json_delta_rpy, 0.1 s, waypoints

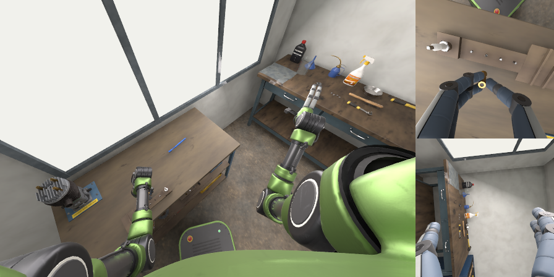R 548 -614 535, 77 -64 0, 0 0 100, 126, tips 0 -87 139, 12 86 140, -12 85 140. L 417 295 84, 6 -2 -100, -62 78 -5, 2, tips 0 9 146, 12 -9 147, -12 -10 147. Base. Camera 104 -17 1029, 56 -12 -82, -22 -98 0

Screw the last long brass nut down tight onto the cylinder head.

{"right": {"position": {"x": -0.4, "y": 0.0, "z": 0.0}, "thumb": {"thumb_x": 0.0, "thumb_y": 0.1, "thumb_z": 0.0}, "index": {"index_x": 0.0, "index_y": 1.0, "index_z": -0.8}, "middle": {"middle_x": 0.0, "middle_y": 0.2, "middle_z": -0.6}}, "left": {"position": {"x": 10.0, "y": 39.4, "z": 0.3}, "rotation": {"roll": -1.2, "pitch": -2.2, "yaw": 25.7}, "grip": 0.00, "thumb": {"thumb_x": 0.0, "thumb_y": -6.4, "thumb_z": -2.8}, "index": {"index_x": 0.0, "index_y": 5.3, "index_z": -2.1}, "middle": {"middle_x": 0.0, "middle_y": 4.9, "middle_z": -1.9}}, "base": {"forward": -0.1, "left": 0.0, "turn_left": 0.0}}
